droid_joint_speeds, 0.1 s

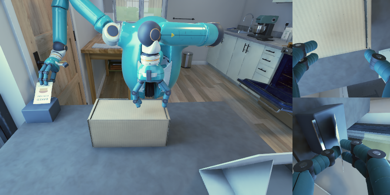R joints 42 141 -108 133 94 37 4, 231 -566 146, 81 -14 -57, 56 -9 82, 0, tips 0 -8 145, 12 5 147, -12 7 147. L joints 108 18 -74 63 92 -95 -39, 510 -63 194, 6 7 -100, 27 96 8, 77, tips 0 47 146, 12 -46 146, -12 -47 147. Torso joints 474. Base. Camera 988 -137 498, -86 10 -50, 9 100 4

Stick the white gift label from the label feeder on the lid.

[0.12, -0.71, 0.30, -0.50, -0.70, 0.33, 0.92, 1.00, 0.000, 0.000, 0.000, 0.000, 0.000, 0.000, 0.000, 0.000, 0.000, -0.02, 0.08, 0.01, 0.12, 0.00, 0.00, 0.05, 0.40, 0.000, 0.000, 0.000, 0.000, 0.000, 0.000, 0.000, 0.000, 0.000, -0.001, 0.000, 0.000, 0.00]
